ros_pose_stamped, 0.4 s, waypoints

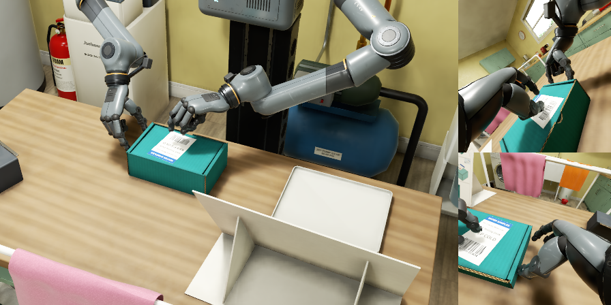R 527 -151 68, 1 43 -90, 99 -10 -4, 44, tips 27 6 124, 27 89 125, 6 44 75, -13 40 67. L 507 -19 113, 37 -37 -85, -61 60 -53, 6, tips 24 -34 122, 26 -69 125, 6 -44 75, -13 -40 67. Base. Camera 1551 481 1001, -73 -26 -64, -36 93 3
right_pose: {position: {x: 0.5270, y: -0.1505, z: 0.0683}, orientation: {x: -0.728, y: -0.649, z: -0.149, w: 0.164}}
right_gripper: {position: 0.0443}
right_thumb: {thumb_x: 0.0266, thumb_y: 0.0057, thumb_z: 0.1240}
right_index: {index_x: 0.0274, index_y: 0.0891, index_z: 0.1254}
right_middle: {middle_x: 0.0056, middle_y: 0.0439, middle_z: 0.0749}
right_ring: {ring_x: -0.0131, ring_y: 0.0405, ring_z: 0.0670}
left_pose: {position: {x: 0.5070, y: -0.0189, z: 0.1127}, orientation: {x: -0.372, y: 0.887, z: -0.252, w: 0.106}}
left_gripper: {position: 0.0058}
left_thumb: {thumb_x: 0.0239, thumb_y: -0.0341, thumb_z: 0.1219}
left_index: {index_x: 0.0255, index_y: -0.0689, index_z: 0.1248}
left_middle: {middle_x: 0.0056, middle_y: -0.0439, middle_z: 0.0754}
left_ring: {ring_x: -0.0131, ring_y: -0.0403, ring_z: 0.0671}
base: {forward: 0.0000, left: 0.0000, turn_left: 0.000}

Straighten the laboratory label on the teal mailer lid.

right_pose: {position: {x: 0.5266, y: -0.1497, z: 0.0692}, orientation: {x: -0.729, y: -0.647, z: -0.150, w: 0.163}}
right_gripper: {position: 0.0457}
right_thumb: {thumb_x: 0.0222, thumb_y: 0.0039, thumb_z: 0.1240}
right_index: {index_x: 0.0275, index_y: 0.0890, index_z: 0.1254}
right_middle: {middle_x: 0.0056, middle_y: 0.0439, middle_z: 0.0750}
right_ring: {ring_x: -0.0132, ring_y: 0.0398, ring_z: 0.0663}
left_pose: {position: {x: 0.5050, y: -0.0183, z: 0.1141}, orientation: {x: -0.373, y: 0.886, z: -0.253, w: 0.106}}
left_gripper: {position: 0.0162}
left_thumb: {thumb_x: 0.0169, thumb_y: -0.0241, thumb_z: 0.1239}
left_index: {index_x: 0.0253, index_y: -0.0690, index_z: 0.1249}
left_middle: {middle_x: 0.0056, middle_y: -0.0441, middle_z: 0.0750}
left_ring: {ring_x: -0.0133, ring_y: -0.0403, ring_z: 0.0666}
base: {forward: -0.0001, left: 0.0000, turn_left: 0.001}
